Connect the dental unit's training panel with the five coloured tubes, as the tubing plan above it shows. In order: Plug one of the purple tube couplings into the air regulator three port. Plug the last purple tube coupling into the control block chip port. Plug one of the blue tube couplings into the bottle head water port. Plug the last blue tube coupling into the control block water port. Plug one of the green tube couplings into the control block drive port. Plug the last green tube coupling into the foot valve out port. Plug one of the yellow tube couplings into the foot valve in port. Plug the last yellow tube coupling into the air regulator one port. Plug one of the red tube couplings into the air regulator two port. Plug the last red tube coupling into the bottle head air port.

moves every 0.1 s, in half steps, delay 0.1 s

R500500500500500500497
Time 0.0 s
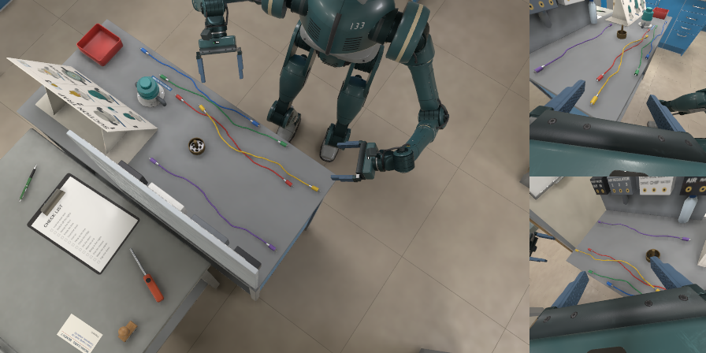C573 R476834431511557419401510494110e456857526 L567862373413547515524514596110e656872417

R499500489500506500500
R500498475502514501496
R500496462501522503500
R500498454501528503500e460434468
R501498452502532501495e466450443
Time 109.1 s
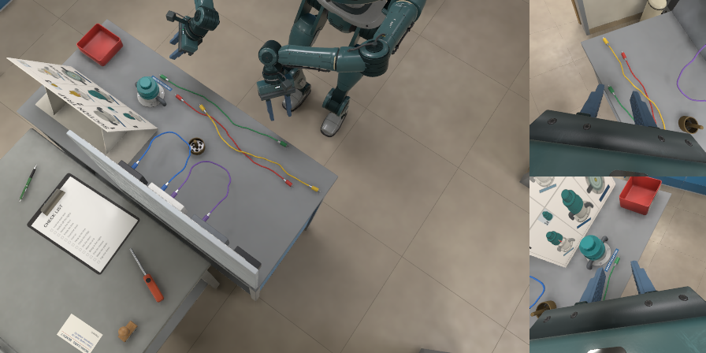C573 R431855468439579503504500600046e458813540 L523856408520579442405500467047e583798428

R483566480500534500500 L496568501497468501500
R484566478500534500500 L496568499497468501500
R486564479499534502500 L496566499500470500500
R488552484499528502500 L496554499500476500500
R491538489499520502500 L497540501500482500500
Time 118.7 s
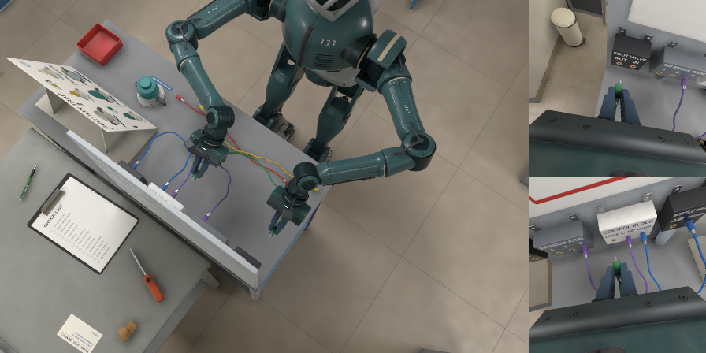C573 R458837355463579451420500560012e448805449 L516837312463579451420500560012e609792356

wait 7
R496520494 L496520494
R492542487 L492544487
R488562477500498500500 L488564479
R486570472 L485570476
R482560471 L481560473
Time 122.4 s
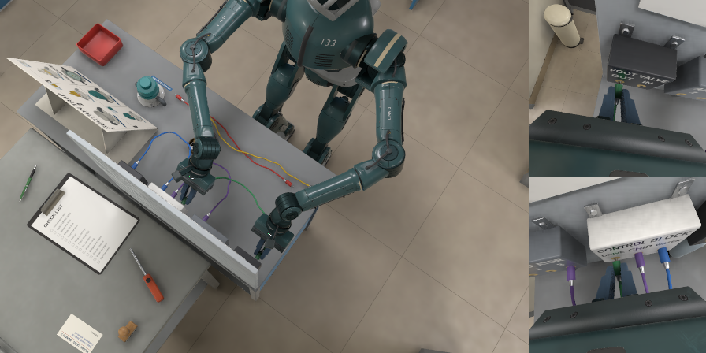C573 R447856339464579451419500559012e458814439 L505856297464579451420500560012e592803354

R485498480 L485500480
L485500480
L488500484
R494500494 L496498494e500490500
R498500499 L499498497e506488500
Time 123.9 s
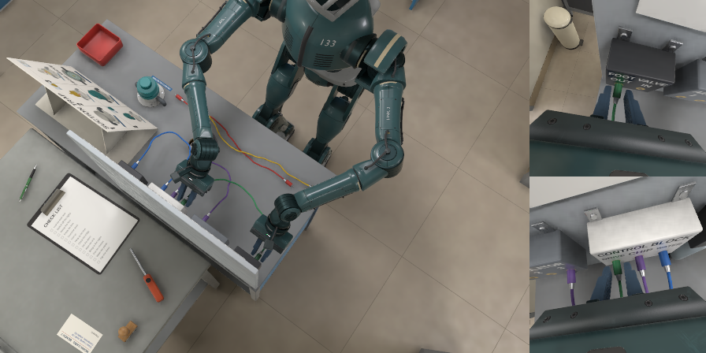C573 R447856338464579450419500559028e458814440 L504856296463579451420500560028e592802354

hold
hold
R504486506 L503494503
R512466516 L507480511
R505452537500504500500 L512462521500498500500
R488450563500512500500 L515452530500496500500
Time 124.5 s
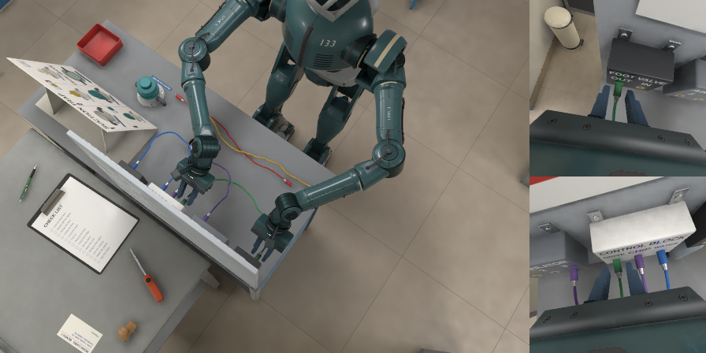C573 R448851340464579450419500559028e454811442 L505853297463579451420500560028e595800354

R467460582500518500504 L509456543500490500503
R451474587500520500500 L500466551500482500500
R442484588500522500500 L495476555500478500500
R437490589502522501500 L490484556500478500500
R437492591503522499504 L490486556500476500504
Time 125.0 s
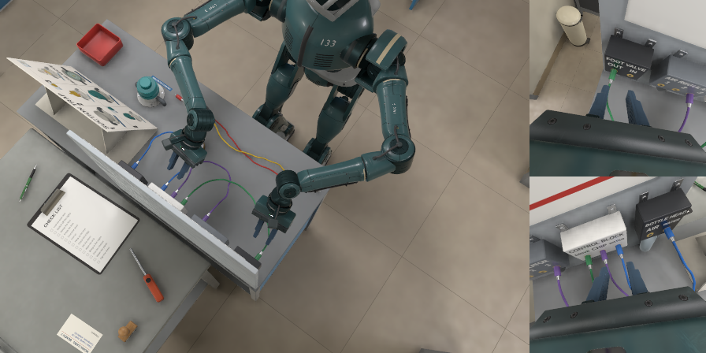C573 R438843362455578456430500572032e441808460 L506844310470578446412500548031e596793355

R437494591501524498500 L489490553500476500500
R435494588500524500500 L487492553500476500500e468480508
R436496586502524501500e473492569 L487494553500476500500e461480510
R435494588502522501504 L490494551500476500505e461482510
R435494588500522500500 L490494551500476500500
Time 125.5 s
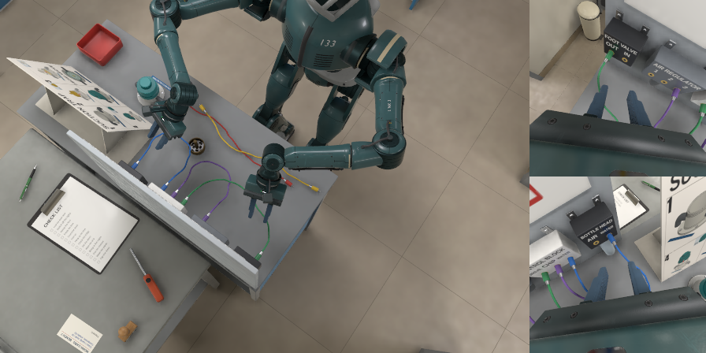C573 R421841387447578467447500585040e433807479 L503841325483578440404500527039e586789357

R436496586501524498500 L488494551500476500500
R436498586501524498500 L485494552500476500500
R436496586502522501504 L488494551500476500505
R438496587502522501500 L488494551500478500500
R443496578500520500500 L489494547502480501500
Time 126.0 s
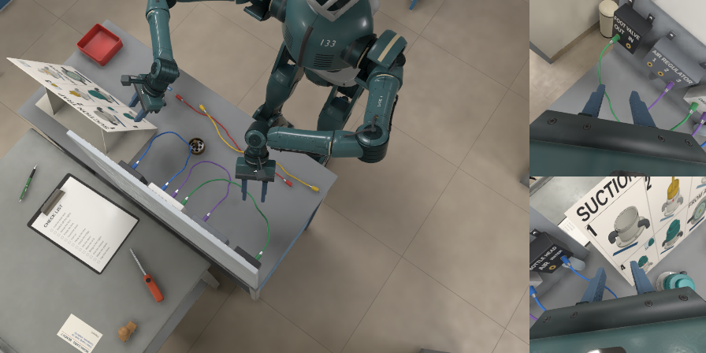C573 R404840411442579479466500594044e430808497 L500840339496578438400500505045e575786361

R454496565500518500500 L491496539503482499500
R469498544502512501500 L494498525501488498500
R486498518
R497498503500502500503
hold
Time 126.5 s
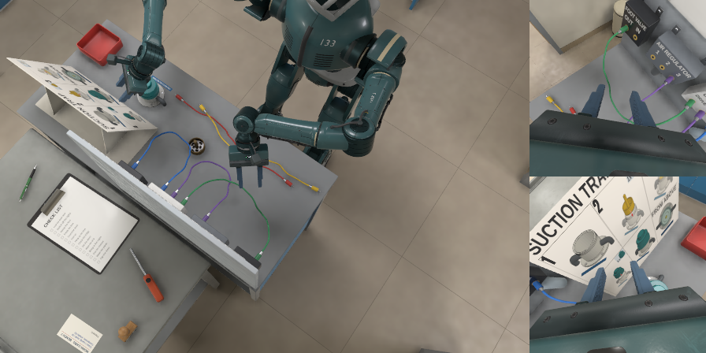C573 R395839423440579486477500597044e430808504 L499839346504579438400500494045e569786363

hold
hold
hold
B497501500
B488506500
B477512500
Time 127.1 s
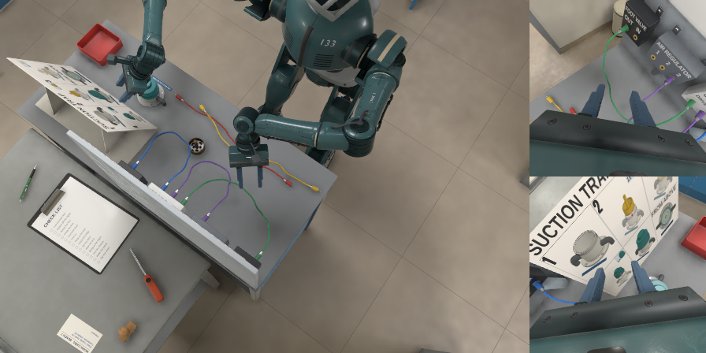C573 R396839423440579486477500597047e432808505 L499839346504579439400500494045e571786364

B465519500
B456524500
B450527500
B446529500
B445530500
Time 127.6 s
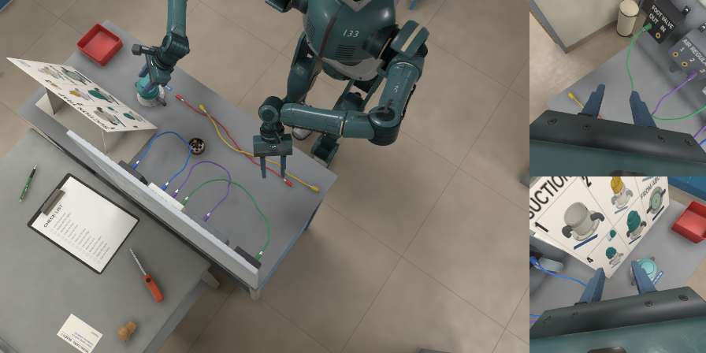C573 R418839434440579486477500597047e456808517 L522839357504579439400500494045e596786376

B448528500
L500500500 B453525500
R496504499 B460521500
B470516499
B482510500
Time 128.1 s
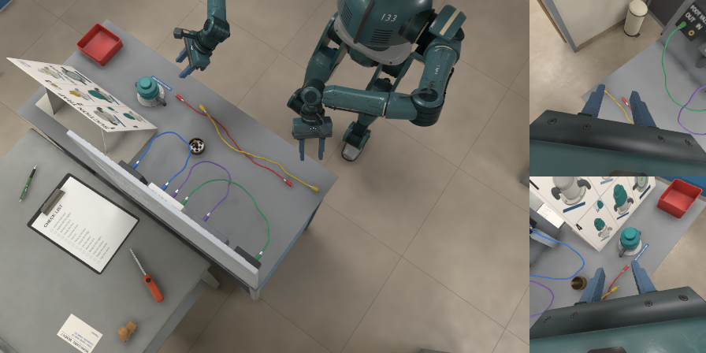C573 R445839446440579486477500597047e481808528 L549839370503579438400500494045e620786387

hold
hold
hold
hold
hold
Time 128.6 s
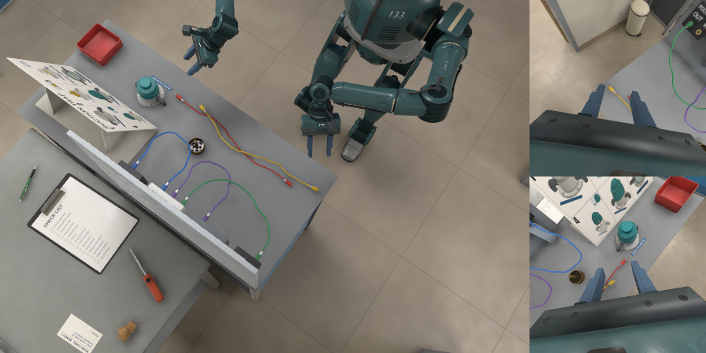C573 R447839447440579486477500597047e482808529 L551839370504579439400500494045e622786388

hold
hold
R499518497500508500500 L499518497500492500500
R499536497500516500500 L497538497500484500500
R497554495500524500500 L496556494500478500500
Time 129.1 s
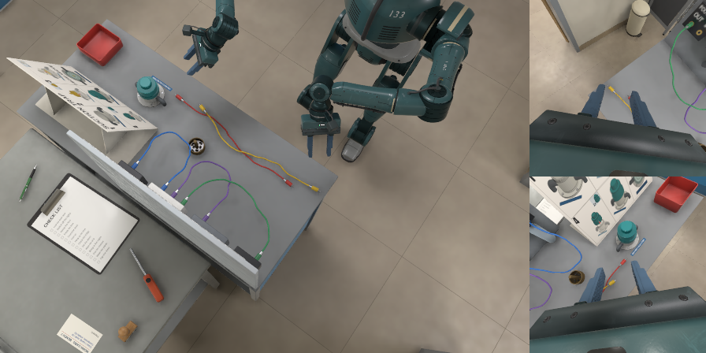C573 R448842447440579488481500598047e482809527 L551842370506579439400500490045e619788388

R496564492500528500500 L494566492500474500500
R496570492500530500500 L496570492500472500500
R496570492499532502500 L496570492500470500500
R496568494499532502500 L494570492500470500500
R498568493500530500500 L494570494500472500500
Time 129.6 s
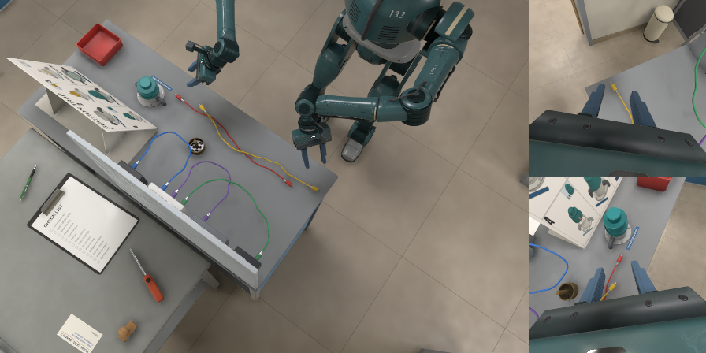C573 R446859445439579505508500600047e483816516 L550860368522579443406501465045e609800391

R498568493500530500500 L494570494497472501500
R498566493500530500500 L496566494497472501500
R497552495500524500500 L496552494500478500500
R497536495500516500500 L497536497500486500500
R499518497500508500500 L498518499
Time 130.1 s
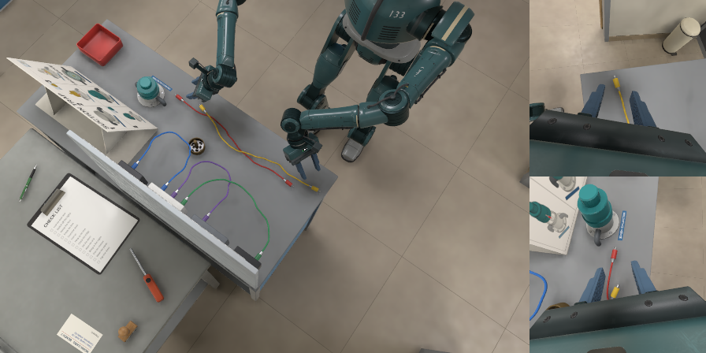C573 R445876444442579521534500594047e486823505 L548876367535579449417501444045e601812397

R500506500
hold
hold
hold
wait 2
L499498497
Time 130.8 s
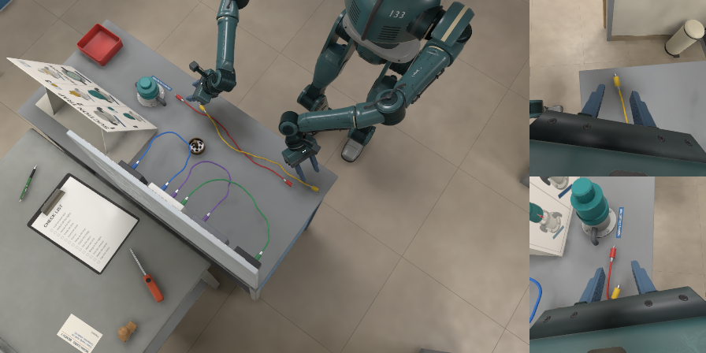C573 R445877444443579522536500593047e486824505 L548878367536579449418500443045e600813398

hold
hold
hold
L508516490500498500494
L515532480500498500487
L521542473
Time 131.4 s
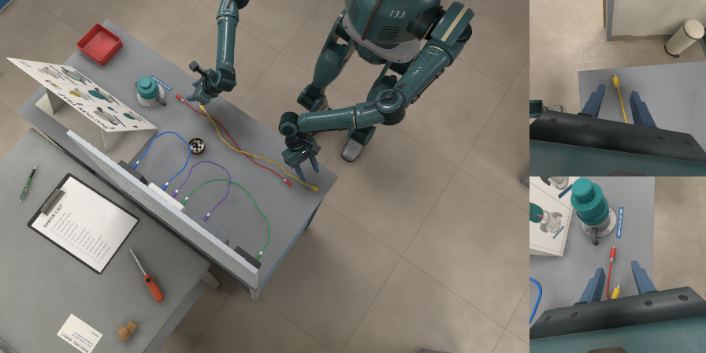C573 R445877444443579522535500593047e486824505 L549880365536579450419500442038e601814397

L519542473500500500497
L515538480
L508532488
L506526494
L503520497
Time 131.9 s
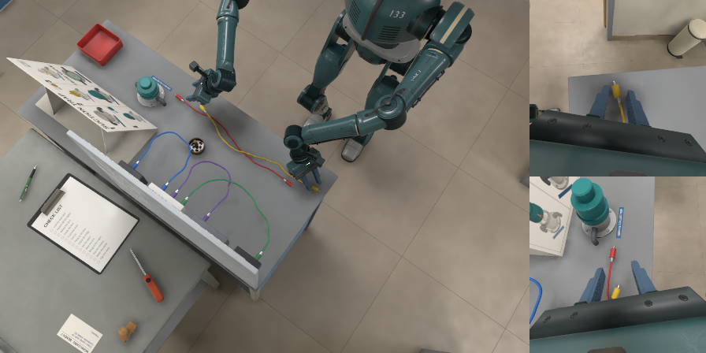C573 R445877444443579522535500593047e486824505 L553890359536579450419500442031e602820397

L501514498
L500512500
hold
hold
L501500498500500500469
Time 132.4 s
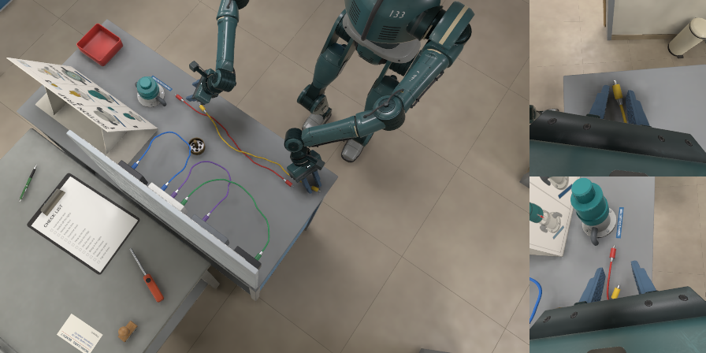C573 R445877444443579522535500593047e486824505 L553893359536579450419500442031e602821397

hold
hold
hold
hold
hold
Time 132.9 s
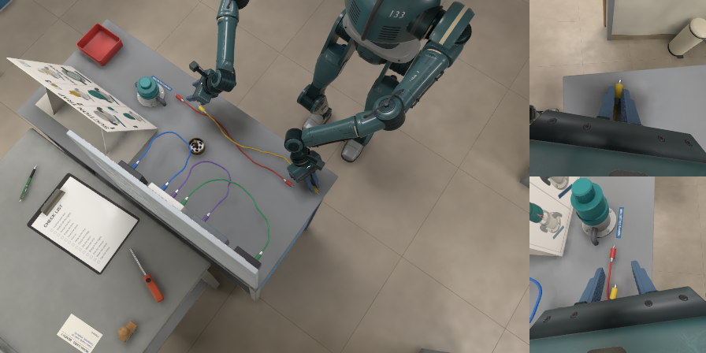C573 R445877444443579522535500593047e486824505 L553893359536579450419500442013e602821397

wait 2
R514500488 L508492494
R531500474e506496475 L520484485
R550498464 L531478476
R555498459 L538476473
R560500457 L542478469
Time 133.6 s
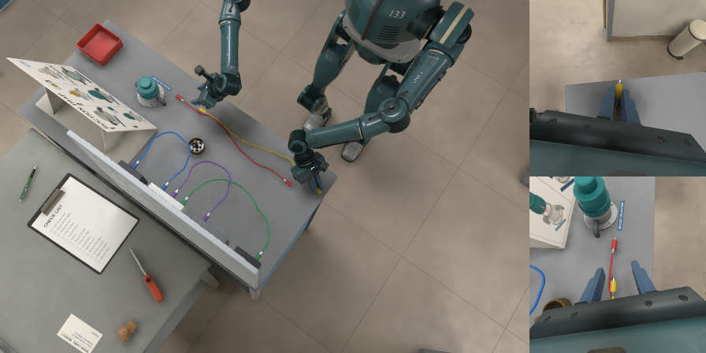C573 R453877438443579522535500594047e488824498 L558889355536579450419500442013e608817392

R561500455 L544486468
R561500455 L545492466
R561500455 L545494466
R559500456 L545496466
R559500456499500502500 L547496467
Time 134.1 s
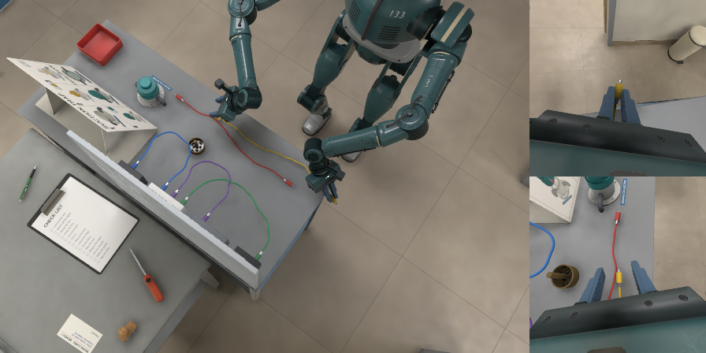C573 R469877425443579522535500593047e494825486 L570886346536579450419500442013e620814385

R561500455e533500452 L547498467
R561500455e534486448 L545498466
R559500454e538488449 L545500466
R559500456e541498450 L547500467
R560500457e545502454 L545498464
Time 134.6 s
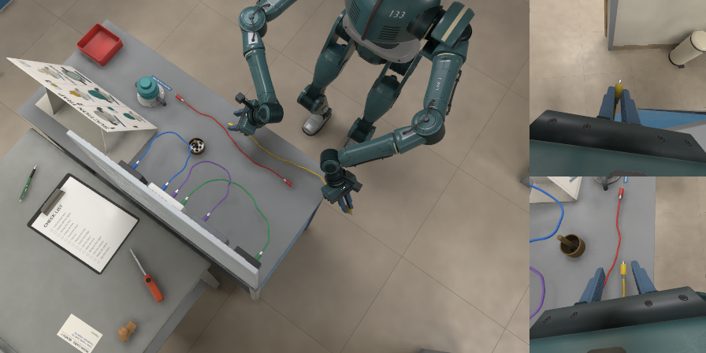C573 R485877413442579522536500593047e504824472 L582886337536579450419500442013e630812381

R560498457e547498452 L545498466
R561498455e553500454 L545498466
R559498456 L544500468
R550500464 L538500473
R538500473 L530500478
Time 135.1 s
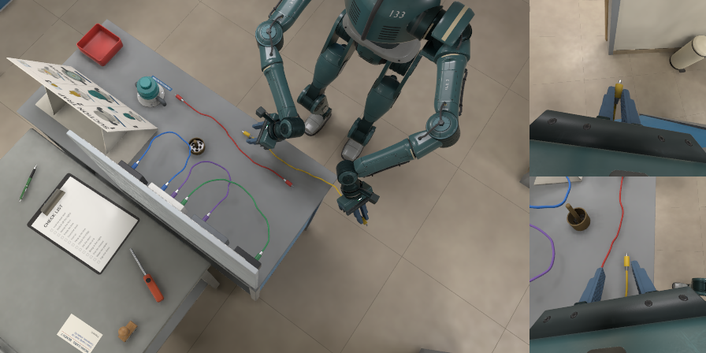C573 R501877401443579522536500593047e518824460 L594885328536579450419500442013e639811379

R520502483 L516498488
hold
R500500500 L500500500
hold
R499502502500500500490
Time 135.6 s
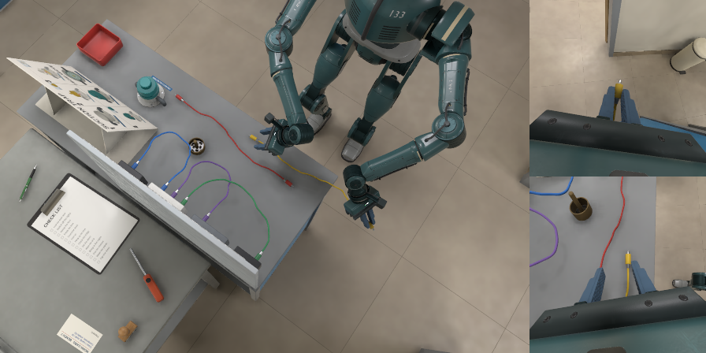C573 R505877398443579522536500593047e521824458 L597885326536578449419500442013e641811379

R494514513500498500500
R488528525500494500481
R482538530500494500500
R482542528500494500497
R487540521
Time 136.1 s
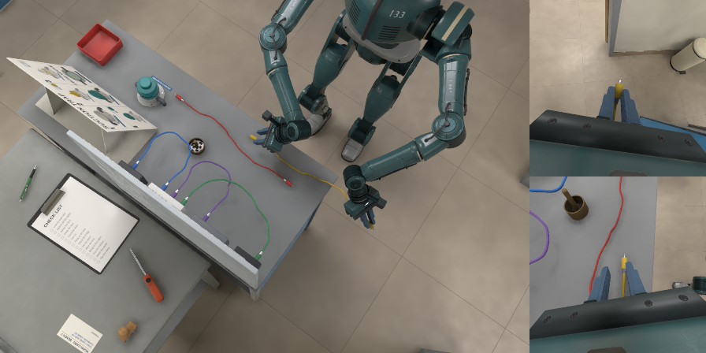C573 R502884403442579520532500595026e514828464 L597885326536579450419500442013e641811379

R490532511500498500500
R494526504
R495520503
R497516501
R498512499
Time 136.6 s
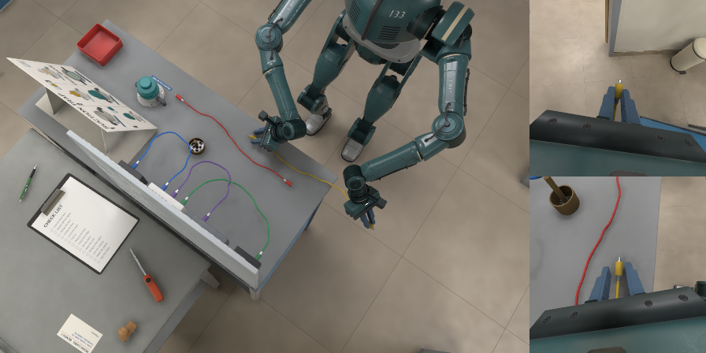C573 R500891406441579519531500595026e514831465 L597885326536579450419500442013e641811379

R500506500
hold
R500500500500500500474
hold
hold
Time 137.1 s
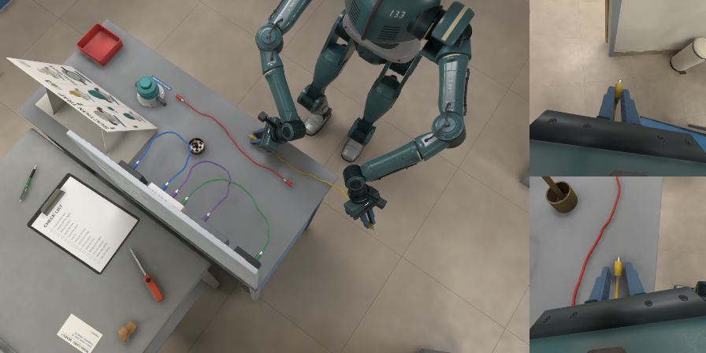C573 R500892406441579519531500595019e514832465 L597885326536579450419500442013e641811379

hold
hold
hold
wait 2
R506474496500496500500e498500499 L494474504502504501500e503478499
R511446491500492500500e487472502 L487446508502508501500
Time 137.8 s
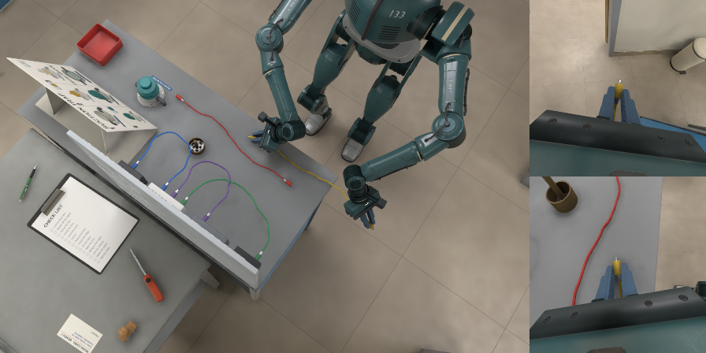C573 R500892405441579519530500595012e514832466 L597885326536579450418500442013e641809379

R517420487500488500500 L481420513500512500500
R518406483500484500500e488440492 L477408518500514500500
R517400480501478498500e487432496 L467404523500520500500
R510404482501474498500e482432505 L457410528501524498500
R503418484500468500500 L443424534501530498500
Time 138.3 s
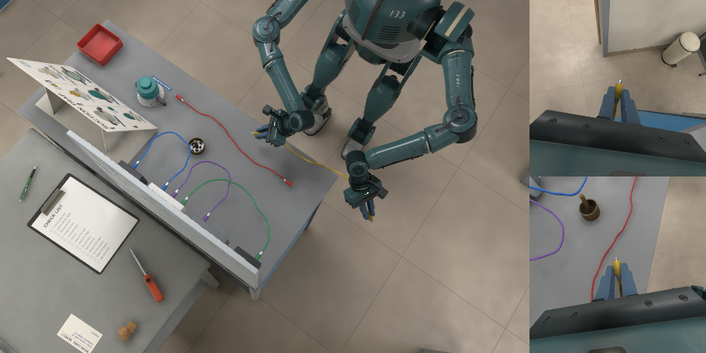C573 R505868401439579509515500599012e509816465 L590862331528579445411500455013e645797379

R494434485500466500500 L431438538500534500500
R489446488500464500500 L428450542500536500500
R487456489502464501500 L426462541500536500500e476470509
R485464489500464500500 L426470541500536500500e474476508
R482468490500464500500 L426474541502536501500
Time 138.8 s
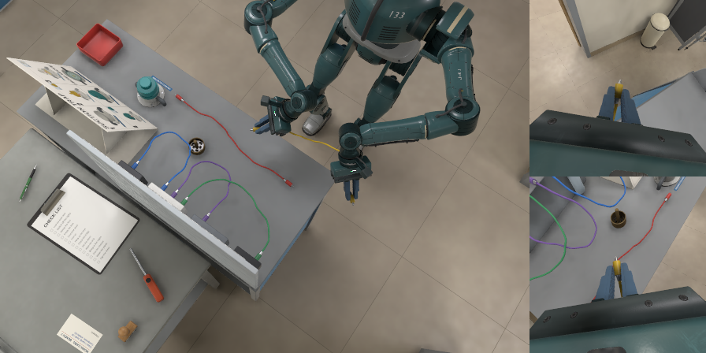C573 R503852398439579489482500598012e503806472 L572847341509578439401500486013e639789382

R482472492500464500500 L426480541502536501500
R482472492501464498500 L424482540500538500500
R481476494501464498500 L426484541500538500500
R479476493500464500500e472502539 L426484541500536500500
R479476493500464500500e476506536 L424484540500536500500
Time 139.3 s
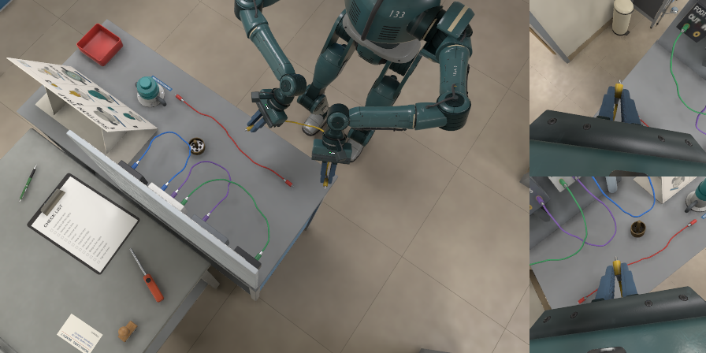C573 R498845396447579469450500586012e495804481 L552842353488579440402501521013e632788384

R481478494500464500500 L424484540501536503500
R481476494500464500500 L426484541502536501500
R482476492500464500500 L428484540500536500500e466492514
R483480494501468498500 L438488535500530500500e473496512
R487484496499476497500 L451488526499524502500e479502508
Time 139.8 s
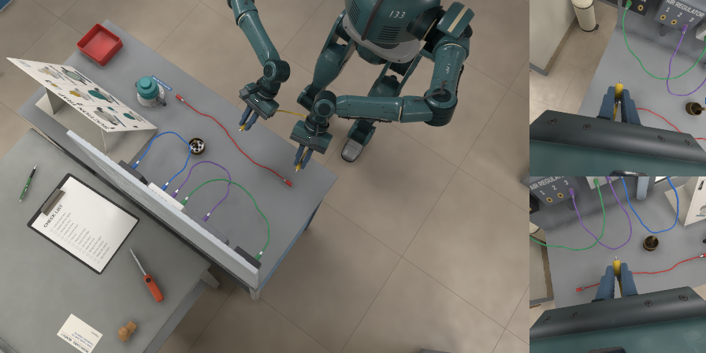C573 R492838394460579453424500565012e490803490 L532838364469579447414501551012e623787387

R494492498498488499500 L474494515e488502505
R498498499 L492498504500504500500
hold
R500500500502500501500
hold
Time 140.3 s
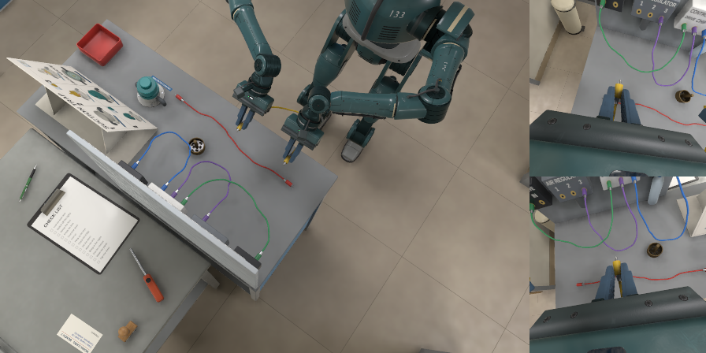C573 R491837394464579450419500559012e489803492 L527837367464579450419500558012e621787388

hold
B501500500
B508502500
B520505500
B533509501
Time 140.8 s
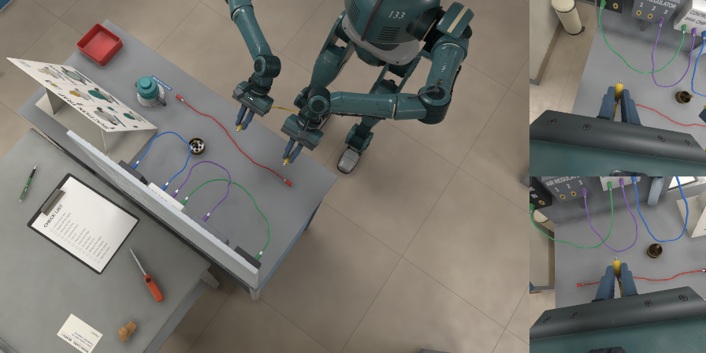C573 R490836391464579450419500558012e488803488 L526836364464579450419500558012e620787384

B545512501
B553514501
R499502497 B557515501
B558515501
B555515501
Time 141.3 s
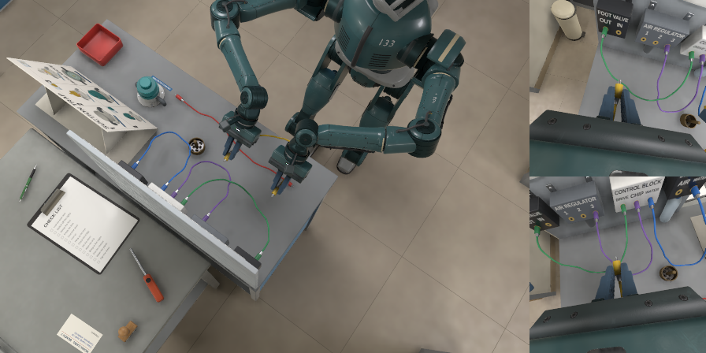C573 R479837363464579450419500558012e477803461 L515837336465579450418500558012e609787357

B549513500
B539510500
B526507500
B512504501
hold
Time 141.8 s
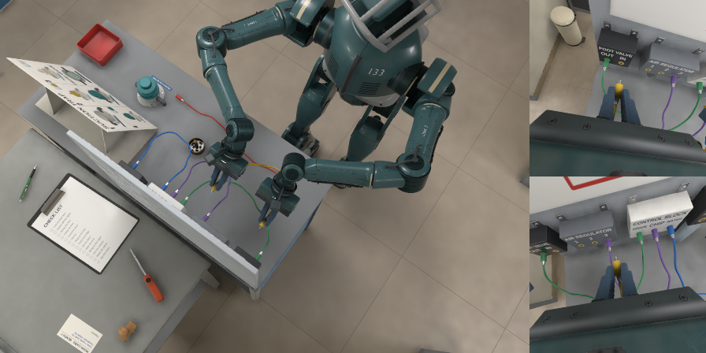C573 R472837344464579450419500558012e470803443 L508837317465579450418500558012e603787339

hold
hold
hold
hold
hold
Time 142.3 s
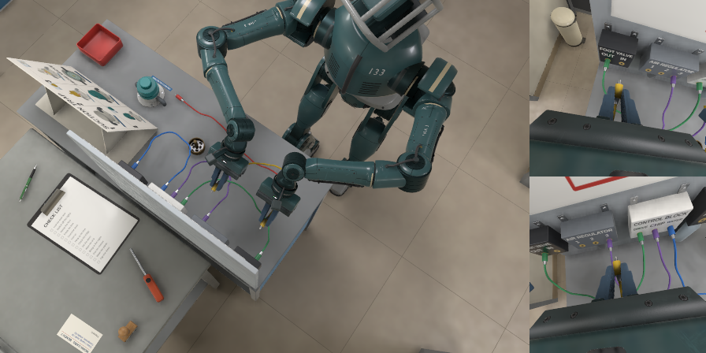C573 R473837345464579450419500558012e471803443 L509837318465579450418500558012e603787340

hold
hold
hold
hold
R501514503 L496520494
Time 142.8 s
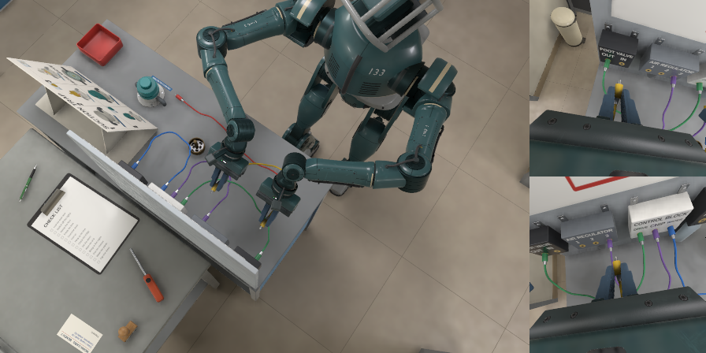C573 R473837345464579450419500558012e471803443 L509837318465579450418500558012e603787340

R501528504 L489544488
R497538501 L483566482500502500500
R494538494 L480572479
R488530486 L479564474
R487518481 L478546472
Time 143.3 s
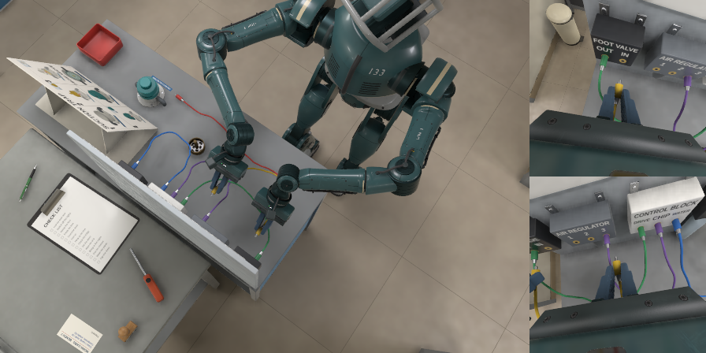C573 R471845344464579450419500558012e471807443 L504852313465579450419500558012e598797340

R488510484 L481528475
R491506489 L487514481
L494504492
hold
hold
